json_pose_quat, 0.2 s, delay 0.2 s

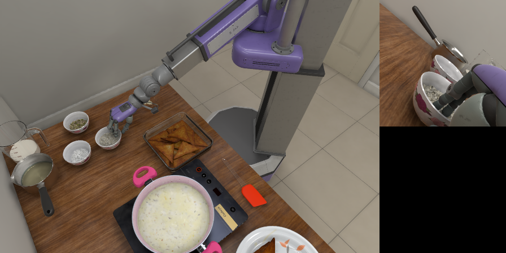R 571 515 44, 25 24 -94, 67 65 35, 20, tips 15 30 122, 24 65 123, 6 65 123, -9 32 78, -19 33 70. Camera 178 1133 929, 10 -61 -78, -99 -16 0
{"arm": {"position": [0.571, 0.515, 0.044], "rotation": [0.068, 0.383, 0.907, 0.162], "gripper": 0.020, "thumb": [0.015, 0.030, 0.122], "index": [0.024, 0.065, 0.123], "middle": [0.006, 0.065, 0.123], "ring": [-0.009, 0.032, 0.078], "little": [-0.019, 0.033, 0.070]}}

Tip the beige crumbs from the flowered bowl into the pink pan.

{"arm": {"position": [0.572, 0.516, 0.041], "gripper": 0.019, "ring": [-0.009, 0.032, 0.077], "little": [-0.018, 0.033, 0.071]}}
